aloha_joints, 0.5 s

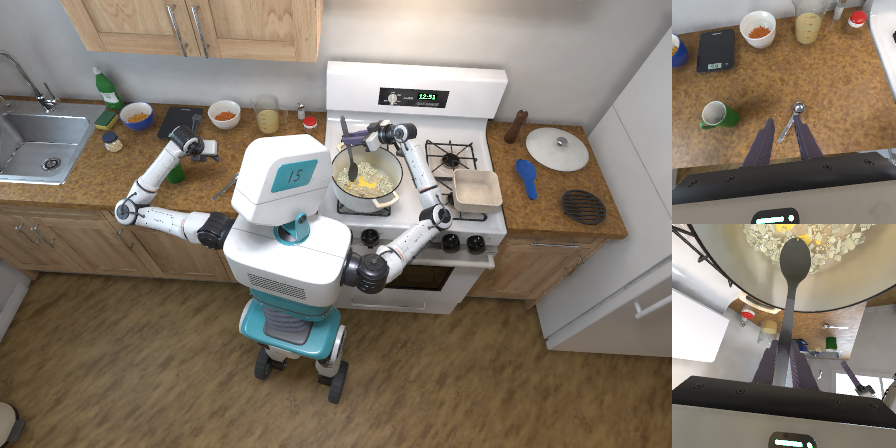R joints 80 32 -55 80 -77 68 151, 597 -24 1170, 25 79 -56, -95 30 0, 23. L joints -7 80 46 128 -98 106 43, 381 448 1131, 48 13 -87, 26 -97 0, 36. Torso joints 391. Base. Camera -465 -267 2216, 54 14 -83, 29 -96 2
[-0.123, 1.393, 0.796, 2.237, -1.707, 1.850, 0.749, 0.28, 1.404, 0.562, -0.963, 1.395, -1.345, 1.187, 2.628, 0.18, 0.391, 0.000, 0.000, 0.000]

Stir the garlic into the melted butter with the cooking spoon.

[-0.123, 1.390, 0.797, 2.236, -1.708, 1.850, 0.745, 0.28, 1.339, 0.761, -0.911, 1.638, -1.293, 1.184, 2.686, 0.01, 0.391, 0.000, 0.000, 0.000]
